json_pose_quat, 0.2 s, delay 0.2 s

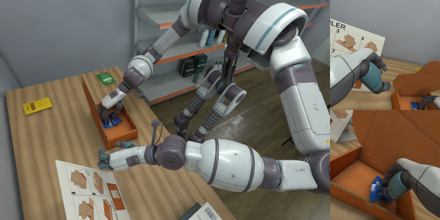R 634 -110 818, 13 0 -99, 99 -2 13, 16, tips 21 42 152, 30 78 154, 5 78 155. L 720 156 960, 11 -78 -62, -99 -16 2, 39, tips 21 -28 153, 30 -88 154, 5 -88 154. Base. Camera 804 499 1562, -46 -51 -73, -83 54 14
{"right": {"position": [0.634, -0.110, 0.818], "rotation": [0.043, 0.712, 0.700, 0.047], "gripper": 0.016, "thumb": [0.021, 0.042, 0.152], "index": [0.030, 0.078, 0.154], "middle": [0.005, 0.078, 0.155]}, "left": {"position": [0.720, 0.156, 0.960], "rotation": [0.288, 0.687, -0.582, 0.326], "gripper": 0.039, "thumb": [0.021, -0.028, 0.153], "index": [0.030, -0.088, 0.154], "middle": [0.005, -0.088, 0.154]}, "base": [0.000, 0.000, 0.000]}

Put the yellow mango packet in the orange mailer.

{"right": {"position": [0.625, -0.110, 0.853], "gripper": 0.063, "thumb": [0.021, 0.016, 0.153], "index": [0.030, 0.099, 0.155], "middle": [0.006, 0.099, 0.154]}, "left": {"thumb": [0.021, -0.029, 0.153]}}
